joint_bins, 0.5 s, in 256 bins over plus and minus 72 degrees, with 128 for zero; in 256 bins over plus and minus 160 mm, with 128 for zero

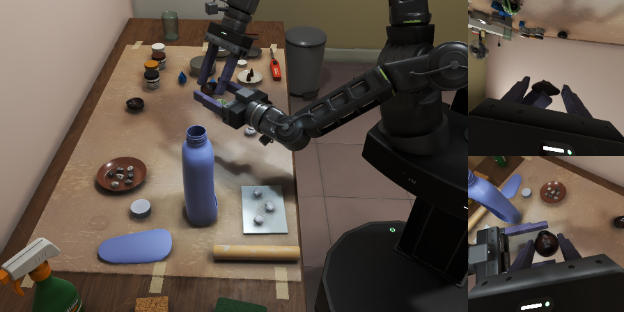R joints 10 -15 -49 114 11 43 -71, 323 -575 187, 53 -3 -85, -4 -100 1, 52. L joints -80 91 -38 62 -26 -57 -130, 325 -575 176, -5 -100 0, 100 -5 -1, 72. Torso joints 475. Camera 1007 99 781, -57 -50 -65, -66 75 0

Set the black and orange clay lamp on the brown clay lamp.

125 134 121 124 135 128 123 109 125 120 127 149 128 116 123 167 128
